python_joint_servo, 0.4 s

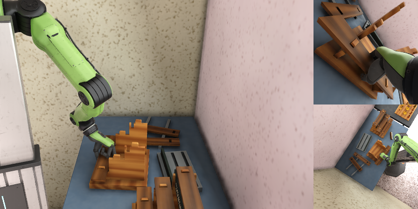R joints -54 28 108 -89 122, -37 -374 42, -32 15 -93, -38 -93 -1, 20, tips 16 29 122, 22 68 123, 6 58 122, -10 43 56. Torso joints 845. Base. Camera -1011 -169 800, 82 -37 -44, -39 -92 4
arm.servo_j([-0.935, 0.483, 1.881, -1.558, 2.134])
arm.gripper.move(0.020)
arm.move_thumb(0.016, 0.029, 0.122)
arm.move_index(0.022, 0.068, 0.123)
arm.move_middle(0.006, 0.058, 0.122)
arm.move_ring(-0.010, 0.043, 0.056)
torso.move(0.845)
base.move(0.000, 0.000, 0.000)

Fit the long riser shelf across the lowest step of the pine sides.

arm.servo_j([-0.934, 0.481, 1.877, -1.551, 2.131])
arm.gripper.move(0.056)
arm.move_thumb(0.015, 0.008, 0.124)
arm.move_index(0.023, 0.092, 0.125)
arm.move_middle(0.006, 0.080, 0.124)
arm.move_ring(-0.010, 0.041, 0.059)
